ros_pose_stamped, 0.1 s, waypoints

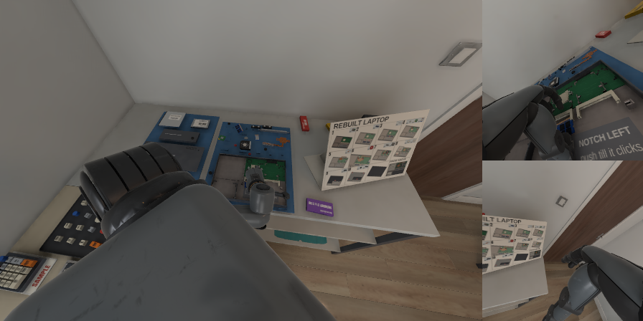R 582 -242 430, 0 0 -100, 100 0 0, 96, tips 17 -13 122, 29 106 123, 6 107 125, -18 107 121. L 370 256 24, 11 16 -98, -56 -80 -19, 29, tips 17 -15 108, 27 -77 109, 6 -44 75, -13 -40 66. Base. Head 48 55. Camera 99 53 661, 39 43 -82, 74 -68 0
right_pose: {position: {x: 0.5816, y: -0.2416, z: 0.4297}, orientation: {x: -0.707, y: -0.707, z: 0.000, w: 0.000}}
right_gripper: {position: 0.0960}
right_thumb: {thumb_x: 0.0168, thumb_y: -0.0127, thumb_z: 0.1219}
right_index: {index_x: 0.0291, index_y: 0.1060, index_z: 0.1235}
right_middle: {middle_x: 0.0056, middle_y: 0.1070, middle_z: 0.1246}
right_ring: {ring_x: -0.0180, ring_y: 0.1068, ring_z: 0.1211}
left_pose: {position: {x: 0.3696, y: 0.2563, z: 0.0245}, orientation: {x: -0.949, y: 0.299, z: -0.028, w: 0.092}}
left_gripper: {position: 0.0287}
left_thumb: {thumb_x: 0.0172, thumb_y: -0.0152, thumb_z: 0.1077}
left_index: {index_x: 0.0267, index_y: -0.0770, index_z: 0.1089}
left_middle: {middle_x: 0.0056, middle_y: -0.0438, middle_z: 0.0747}
left_ring: {ring_x: -0.0131, ring_y: -0.0401, ring_z: 0.0664}
base: {forward: 0.0000, left: 0.0000, turn_left: 0.000}
head: {pan: 0.829, tilt: 0.954}

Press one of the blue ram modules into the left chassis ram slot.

right_pose: {position: {x: 0.5816, y: -0.2414, z: 0.4291}, orientation: {x: -0.707, y: -0.707, z: 0.000, w: 0.000}}
left_pose: {position: {x: 0.3647, y: 0.2628, z: 0.0283}, orientation: {x: -0.921, y: 0.377, z: -0.035, w: 0.090}}
left_gripper: {position: 0.0325}
left_thumb: {thumb_x: 0.0167, thumb_y: -0.0127, thumb_z: 0.1097}
left_index: {index_x: 0.0267, index_y: -0.0790, index_z: 0.1109}
left_middle: {middle_x: 0.0056, middle_y: -0.0439, middle_z: 0.0745}
left_ring: {ring_x: -0.0131, ring_y: -0.0401, ring_z: 0.0665}
base: {forward: -0.0001, left: 0.0000, turn_left: 0.001}
head: {pan: 0.816, tilt: 0.950}
